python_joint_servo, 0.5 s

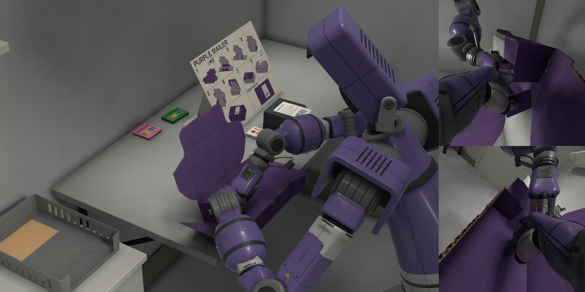R joints 81 35 -69 103 72 -51 -31, 477 12 16, 16 10 -98, 9 99 11, 0, tips 10 43 120, 22 42 123, 4 53 125, -13 51 122. L joints 46 40 -24 118 64 -54 -80, 512 106 65, 73 -12 -68, 15 99 -1, 0, tips 16 -41 124, 20 -53 126, 5 -52 124, -13 -47 119. Torso joints 376. Base. Camera -321 1396 1273, 45 -71 -54, -85 -53 0
right.servo_j([1.412, 0.615, -1.196, 1.794, 1.257, -0.887, -0.544])
right.gripper.move(0.000)
right.move_thumb(0.010, 0.043, 0.120)
right.move_index(0.022, 0.042, 0.123)
right.move_middle(0.004, 0.053, 0.125)
right.move_ring(-0.013, 0.051, 0.122)
left.servo_j([0.800, 0.702, -0.421, 2.057, 1.110, -0.951, -1.403])
left.gripper.move(0.000)
left.move_thumb(0.016, -0.041, 0.124)
left.move_index(0.020, -0.053, 0.126)
left.move_middle(0.005, -0.052, 0.124)
left.move_ring(-0.013, -0.047, 0.119)
torso.move(0.376)
base.move(0.000, 0.000, 0.000)

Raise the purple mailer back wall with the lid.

right.servo_j([1.400, 0.610, -1.204, 1.768, 1.252, -0.879, -0.560])
right.move_thumb(0.010, 0.043, 0.121)
right.move_index(0.025, 0.050, 0.125)
right.move_middle(0.003, 0.051, 0.124)
left.servo_j([0.799, 0.705, -0.439, 2.037, 1.122, -0.996, -1.374])
left.move_thumb(0.019, -0.074, 0.106)
left.move_index(0.019, -0.031, 0.115)
left.move_middle(0.004, -0.044, 0.120)
left.move_ring(-0.013, -0.049, 0.122)
torso.move(0.375)
